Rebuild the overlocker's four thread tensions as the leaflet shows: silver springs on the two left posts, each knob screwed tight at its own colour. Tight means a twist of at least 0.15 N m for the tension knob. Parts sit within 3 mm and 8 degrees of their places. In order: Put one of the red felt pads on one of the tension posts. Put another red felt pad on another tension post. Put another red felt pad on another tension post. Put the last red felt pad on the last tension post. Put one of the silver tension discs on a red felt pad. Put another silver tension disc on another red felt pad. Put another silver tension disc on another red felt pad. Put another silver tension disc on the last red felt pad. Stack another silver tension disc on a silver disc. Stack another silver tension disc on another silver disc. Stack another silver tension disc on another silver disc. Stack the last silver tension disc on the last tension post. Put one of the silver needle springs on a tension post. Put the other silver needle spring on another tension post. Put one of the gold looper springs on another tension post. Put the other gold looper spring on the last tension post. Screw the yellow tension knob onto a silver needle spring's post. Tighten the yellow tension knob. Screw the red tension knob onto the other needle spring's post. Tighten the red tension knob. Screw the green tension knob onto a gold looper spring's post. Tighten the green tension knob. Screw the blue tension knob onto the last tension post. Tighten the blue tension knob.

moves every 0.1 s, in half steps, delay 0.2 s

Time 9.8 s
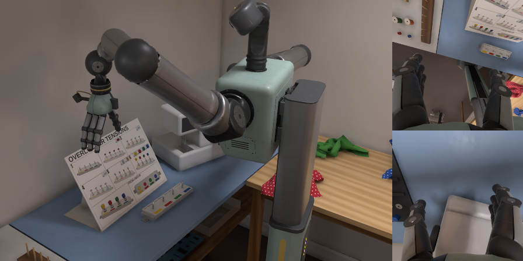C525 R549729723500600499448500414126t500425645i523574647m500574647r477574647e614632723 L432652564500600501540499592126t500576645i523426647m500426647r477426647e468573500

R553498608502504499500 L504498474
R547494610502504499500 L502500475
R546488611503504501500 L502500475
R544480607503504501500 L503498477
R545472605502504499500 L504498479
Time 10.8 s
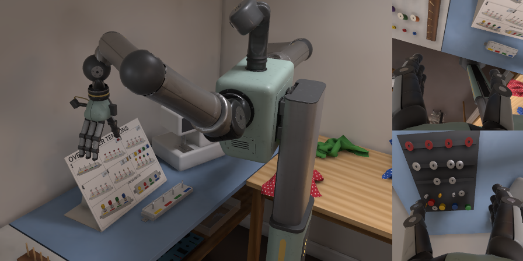C525 R575721781499600500443499418126t500425645i523574647m500574647r477574647e615626723 L433653553500600501540499592126t500576645i523426647m500426647r477426647e472577490

R512486527 L503500492
R508492512
hold
hold
hold
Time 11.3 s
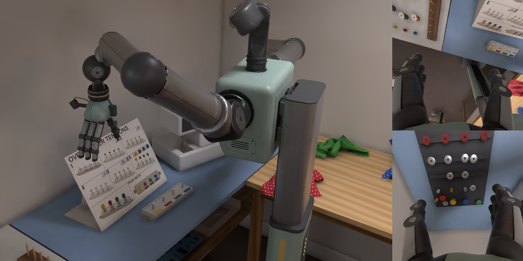C525 R579718791499600500442500418126t500425645i523574647m500574647r477574647e608626726 L433653552500600501540499592126t500576645i523426647m500426647r477426647e472578489

hold
hold
R502498495 L502498495
L504498494
hold
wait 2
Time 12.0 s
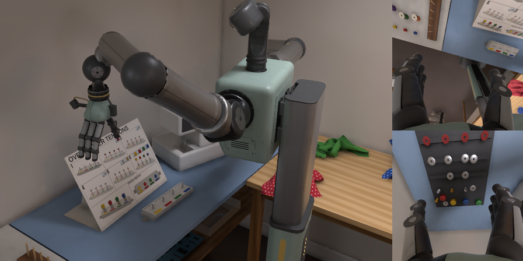C525 R579718791500600500442500418126t500425645i523574647m500574647r477574647e608626726 L433652552500600501540500592126t500576645i523426647m500426647r477426647e473578489

Ri500502499r500502499
Ri500510496r500510496
Ri500517491r500517491
Ri500516492r500516492
Ri500516490r500516490
Ri500513491r500513491
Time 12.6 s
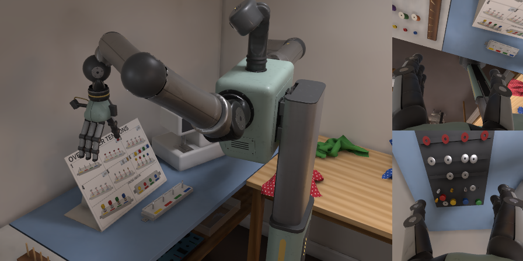C525 R579718791500600500442500418126t500425645i523585642m500574647r477585642e608626726 L433652552500600501540500592126t500576645i523426647m500426647r477426647e473578489

Ri500507494
Ri500505496
Ri500504496r500504496
R501500493t500504500m500497500
R504506485500498500500t500507500m500493500r500503497
R507510481500496500500t500510500m500490500
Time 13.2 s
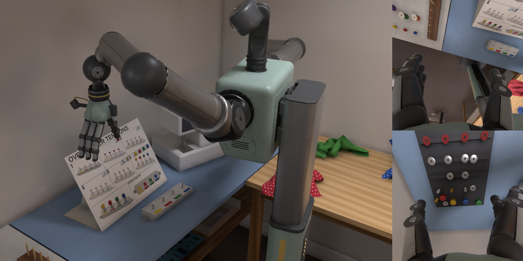C525 R579718791500600500442500418126t500424645i523599633m500574647r477600632e608626726 L433652552500600501540500592126t500576645i523426647m500426647r477426647e473578489

R510512478500494500500t500510500m500490500
R510514478500492500500t500509500m500490500
R507514477500492500500t500508500m500490500
R507514477500492500500t500506499m500489499
R508514479500492500500t500506499m500489499
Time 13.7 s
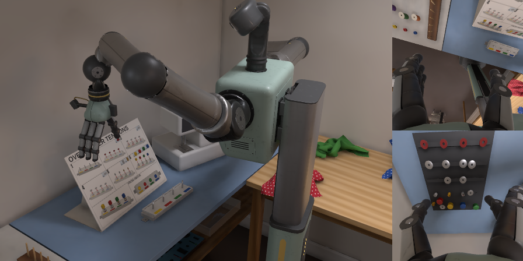C525 R581721786500600500446500416106t500437646i523598633m500561647r477599632e612625724 L433652552500600501540499592126t500576645i523426647m500426647r477426647e473578489

R510514478500492500500t500506499m500489499
R510512478501492502500t500508500m500489495
R509514476500492500500t500508500m500489490
R507514477500492500500t500509500m500489487
R508514479500490500500t500509497m500490489
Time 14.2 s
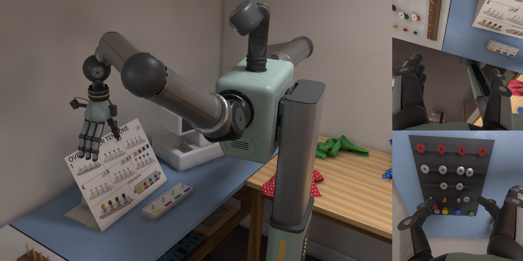C525 R583726781500600500453500412080t500446645i523598633m500544645r477599632e616623722 L433652552500600501540500592126t500576645i523426647m500426647r477426647e473578489

R509514476500490500500t500509493m500490493
R507514477501492502500t500509490m500491497
R507514477500492500500t500509488m500497499
R508512479500492500500t500509489m500497500
R507514477500492500500t500509493m500498500
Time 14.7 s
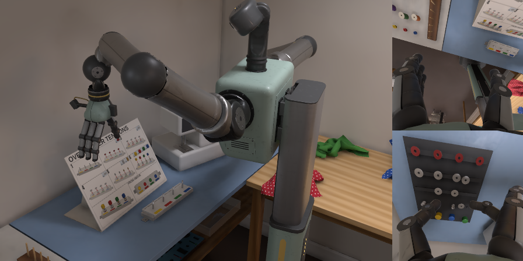C525 R585730775500600500460500408050t500459640i523598633m500527631r477599632e619622720 L433652552500600501540500592126t500576645i523426647m500426647r477426647e473578489

R507514477500492500500t500508497
R508512479501492502500t500507500
R510514478500492500500t500498503i500503497m500493498r500502498
R510514478500492500500t500503500i500504496m500499500r500504496
R507514477500492500500m500501500e510506493
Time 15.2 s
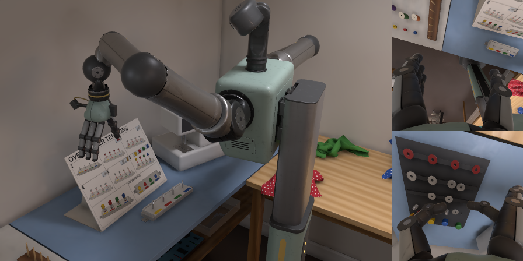C525 R587735770500600500467500405034t500472628i523598633m500524631r477599632e621621718 L433652552500600501540500592126t500576645i523426647m500426647r477426647e473578489

R508514479500492500500i500507494m500503501r500504496e510504493
R507514477501492502500
R509514476500492500500t500501500i500504496
R508512479500492500500
R507514477500490500500r500504496
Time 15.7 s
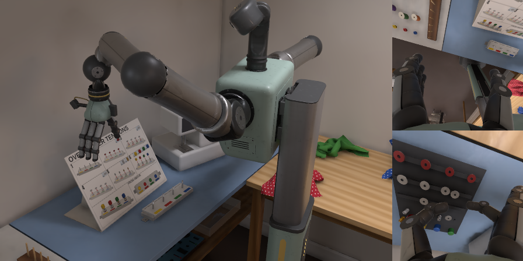C525 R589739764500600500475500403031t500474629i523602630m500523630r477598633e623621716 L433652552500600501540499592126t500576645i523426647m500426647r477426647e472578489

R508514479500490500500
R510514478500492500500
R508514479500492500500
R506514480501492502500r500504496
R506516480501494502500
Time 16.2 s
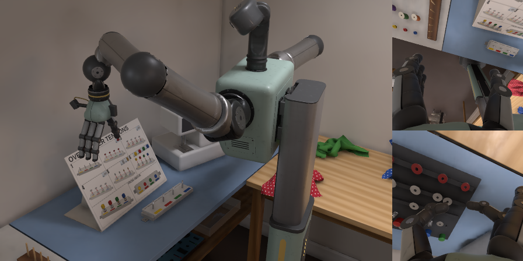C525 R591744759500600500483500401031t500475629i523602629m500523631r477598633e624620715 L433652552500600501540499592126t500576645i523426647m500426647r477426647e472578489

R506518480500494500500
R508518483r500506494
R505518491
R504514494
Rr500504496
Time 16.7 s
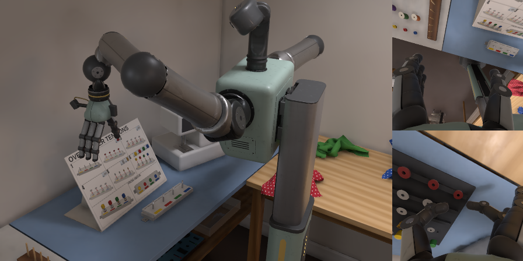C525 R592749754500600500489499401031t500475629i523602629m500523631r477598633e624621715 L433652552500600501540499592126t500576645i523426647m500426647r477426647e472578489

hold
R501498497
hold
hold
Rr500504496
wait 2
R501506497502498499500
R501516497r500504496
R501520497500498500500
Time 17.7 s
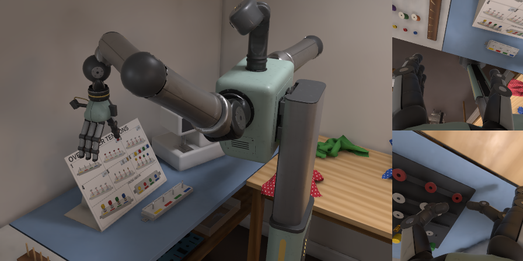C525 R593751753500600499489499401031t500475629i523602629m500523631r477598633e624621716 L433652552500600501540499592126t500576645i523426647m500426647r477426647e472578489

R499518498500496500500
R501514497
R501508497r500504496
hold
R501500497
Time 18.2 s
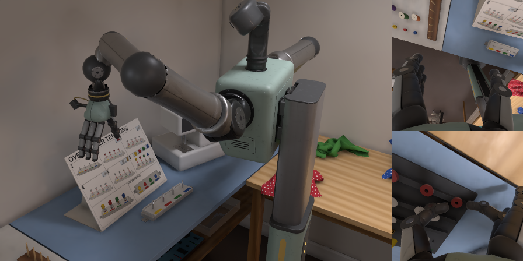C525 R593756753500600500491500400031t500475629i523602629m500523631r477598633e621623718 L433652552500600501540499592126t500576645i523426647m500426647r477426647e472578489

hold
Rr500504496
Rt500502500m500499500r500505496
Rt500505500m500495500
hold
Rt500504500m500495500
Rt500503500m500495500
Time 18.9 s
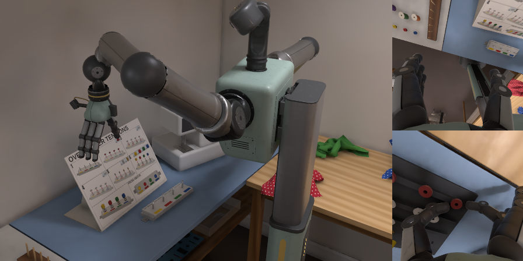C525 R593756753500600500491500400026t500477629i523602629m500521630r477600631e620623719 L433652552500600501540499592126t500576645i523426647m500426647r477426647e472578489

Rt500503500m500495500
Rt500503500m500495500
Rt500503500m500495500
Rt500500499m500499499
Rt500501498i500497503m500496497r500499501
